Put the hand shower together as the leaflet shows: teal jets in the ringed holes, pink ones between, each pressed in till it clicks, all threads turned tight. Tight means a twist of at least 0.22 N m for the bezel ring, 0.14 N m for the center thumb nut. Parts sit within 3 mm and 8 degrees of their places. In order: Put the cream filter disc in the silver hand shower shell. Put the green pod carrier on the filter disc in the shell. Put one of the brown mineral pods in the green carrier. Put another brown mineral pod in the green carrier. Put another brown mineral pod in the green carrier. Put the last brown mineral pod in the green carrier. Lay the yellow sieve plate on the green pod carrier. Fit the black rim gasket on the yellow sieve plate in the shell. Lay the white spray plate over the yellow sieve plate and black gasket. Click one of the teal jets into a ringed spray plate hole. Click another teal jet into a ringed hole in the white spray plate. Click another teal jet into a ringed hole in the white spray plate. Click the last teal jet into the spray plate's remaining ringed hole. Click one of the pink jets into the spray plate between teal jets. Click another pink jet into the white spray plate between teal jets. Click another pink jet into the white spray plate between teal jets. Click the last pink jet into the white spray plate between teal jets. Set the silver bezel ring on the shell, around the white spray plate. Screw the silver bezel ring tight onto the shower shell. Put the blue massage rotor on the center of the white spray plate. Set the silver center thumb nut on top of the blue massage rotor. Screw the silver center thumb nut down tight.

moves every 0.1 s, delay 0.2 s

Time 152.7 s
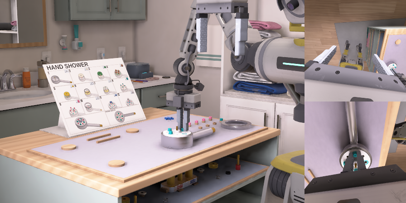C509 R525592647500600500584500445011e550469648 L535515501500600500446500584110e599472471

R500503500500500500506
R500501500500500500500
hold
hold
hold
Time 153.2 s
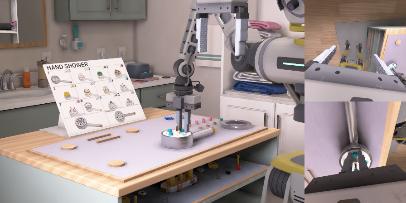C509 R525593647500600500584500445017e549470649 L535515501500600500446500584110e599472471

R500494500
R500488503
R502486517
R505488532
R509494543
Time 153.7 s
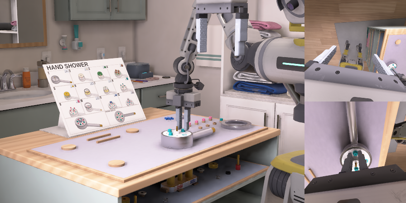C509 R525591648500600500584500445017e553469649 L535515501500600500446500584110e599472471

R512498548500500500503
R517500547
R521500546e521508508
R525500545e508502502
R527499544e504501501
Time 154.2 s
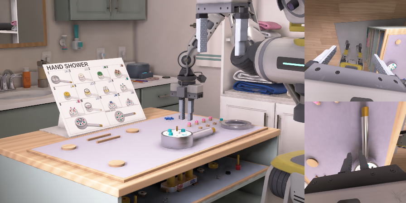C509 R530587670500600499584500445020e571474658 L535515501500600500446500584110e599472471

R528499543e506504503
R529500543e511508506
R529500542e514512509
R530501541e514513509
R530501541e507513509
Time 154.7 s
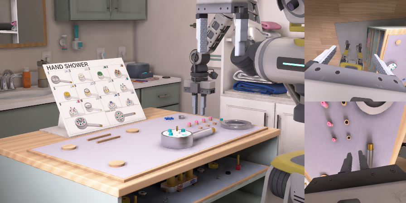C509 R545587694500600499583500445020e577477661 L535515501500600500446500584110e599472471

R530502541501500499503e501514510
R530503541e505519512
R529506540e510525514
R527511537e511529515
R523516531500499500500e508530514
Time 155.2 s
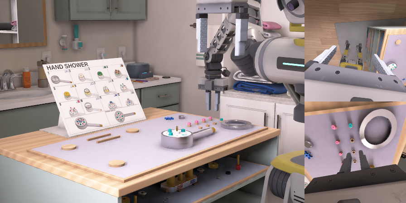C509 R561588716500600500583500445023e581485666 L535515501500600500446500584110e599472471

R514517519
R504515507
R500508501
hold
hold
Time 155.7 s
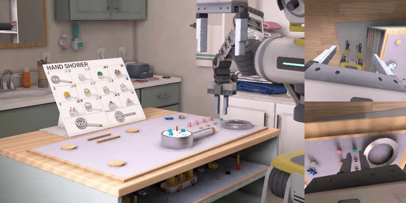C509 R570596729500600499584500446023e585499673 L535515501500600500446500584110e599472471

R501503501
R501507502501501500500
R501509502
R500509501
R500508501
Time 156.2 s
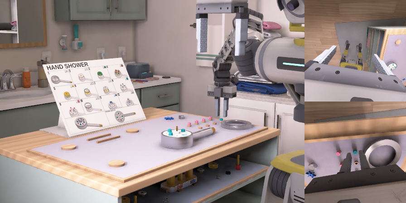C509 R570598730500600500583500445023e585500673 L535515501500600500446500584110e599472471

R500507500
R500504500
hold
hold
R500500500500500500476
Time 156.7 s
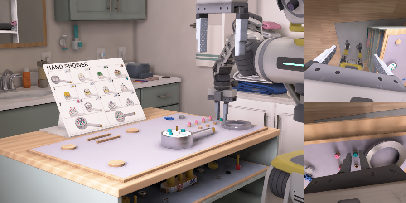C509 R570601730500600501583500445023e585502674 L535515501500600500446500584110e599472471

hold
hold
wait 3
R500493500
R499484498
R492473492
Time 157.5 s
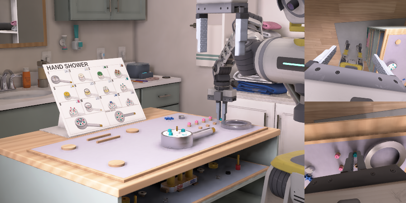C509 R570601730500600501583500445011e585503674 L535515501500600500446500584110e599472471

R484467484
R474471475
R466479468
R462487464
R462492463
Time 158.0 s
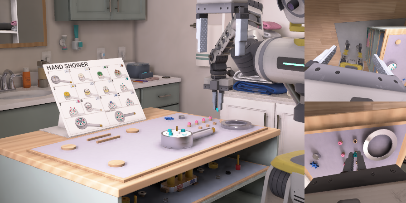C509 R564588723500600501583500445011e582489669 L535515501500600500446500584110e599472471

R462497462
R461499462
R462500460e474485487
R465500459e474486486
R468500457e476487484
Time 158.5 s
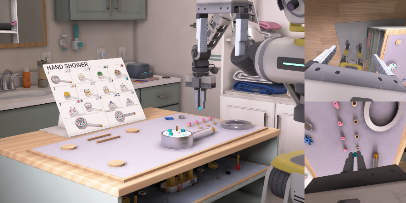C509 R544584703500600501583500445011e571477661 L535515501500600500446500584110e599472471

R471500455e477488483
R475500452e479487481
R480500452e481488480
R488500460e486490483
R495500470e497494491
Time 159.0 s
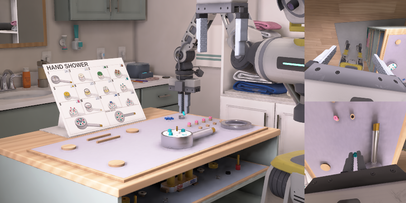C509 R527584679500600501583500445011e557470652 L535515501500600500446500584110e599472471

R498500475e516500506
R498500475e527506516
R499500467499500500500e528509518
R502501456e518507511
R503503450e498499498
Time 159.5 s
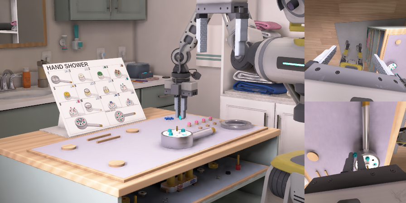C509 R524584662500600501584500445011e560468650 L535515501500600500446500584110e599472471

R504505451e484497493
R503508463e484502499
R501510479e488508506
R501508491e493508507
R500504497e497503504
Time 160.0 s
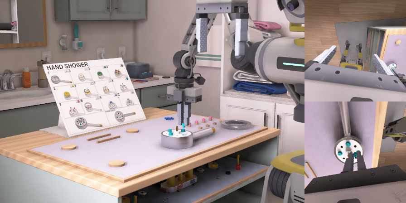C509 R525586638500600501584500445011e558469651 L535515500500600500446500584110e599472471

R500501499e500501501
hold
hold
R500502501
R500506501
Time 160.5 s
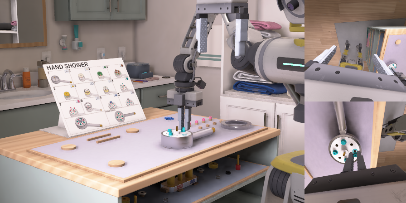C509 R525588636500600500584500445011e557471652 L535515500500600500445500584110e599472471

R500509500
R500509500
R500508500
R500509500
R500509500
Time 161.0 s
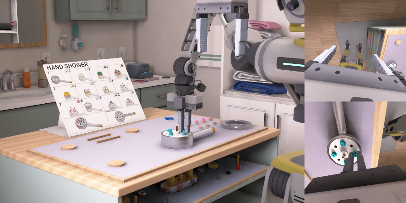C509 R525592636500600500584500445011e553472653 L535515501500600500446500584110e599472471

R500511500
R500511500500500500500
hold
R500508500
R500505500
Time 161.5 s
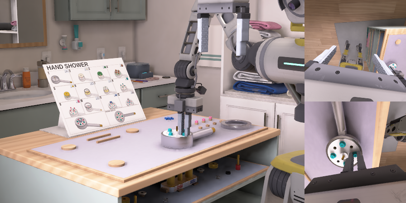C509 R525593636499600501584502445011e549473652 L535515500500600500446500584110e599472471

R500501500
R500497500
R501496500
hold
hold
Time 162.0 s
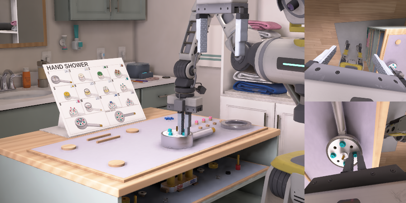C509 R525593636500600501583500445011e551472652 L535515501500600500445500584110e599472471

R500500499
hold
hold
R500502500
R500504500500500500510
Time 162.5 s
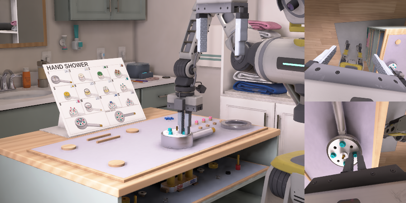C509 R525592636500600501583501445011e551472652 L535515501500600500446500584110e599472471

R500504500500500500506
hold
hold
hold
hold
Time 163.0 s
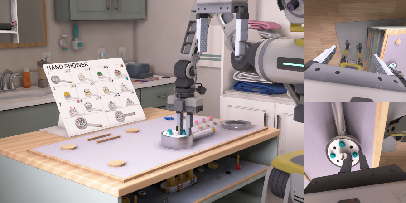C509 R526593636500600500584500445021e550473652 L535515501500600500446500584110e599472471

hold
hold
hold
R499494501
R499486503
R499475510500498500500
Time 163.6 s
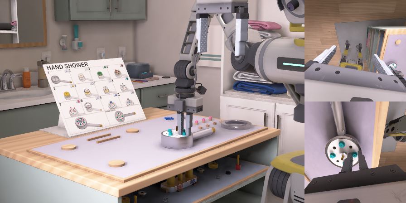C509 R526593636500600500584500445018e550473652 L535515501500600500446500584110e599472471

R498470520500497500500e552499512
R497477534500497500500e553513522
R497489546500497500503e543523524
R498497552500497499500e530523519
R499500553500497499500
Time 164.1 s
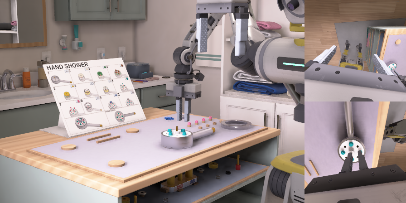C509 R525582644499600501585501448017e570472657 L535515500500600500446500584110e599472471

R500500553500497500500
R501500553501497500500
R504500553501496500500
R506501553501496500500
R511500551501496500500
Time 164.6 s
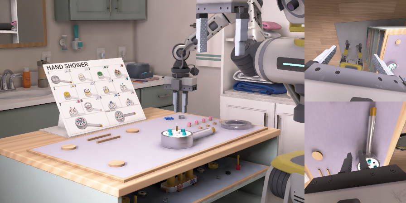C509 R524581672500600500588500452020e581483665 L535515501500600500446500584110e599472471

R515501550501496500503
R519505548501496500500
R521512544500496500500
R517524534500496500500
R511533523501496500500
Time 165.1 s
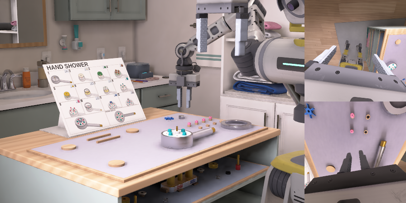C509 R530582700500600500591500459023e585492669 L535515501500600500446500584110e599472471

R505530511
R501520503
R500510500
hold
hold
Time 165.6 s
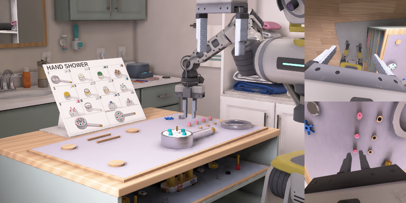C509 R536595711500600500593500464023e584502674 L535515501500600500446500584110e599472471

hold
R499505501
R499510501
R499512500
R500510500
R500506500
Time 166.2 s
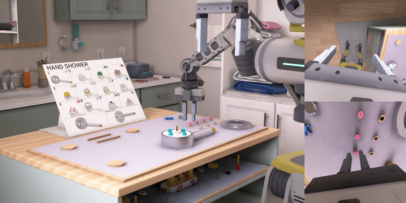C509 R535598711500600501593501464023e583503674 L535515501500600500446500584110e599472471

hold
hold
R500500500500499499476
hold
R500500500500500500500
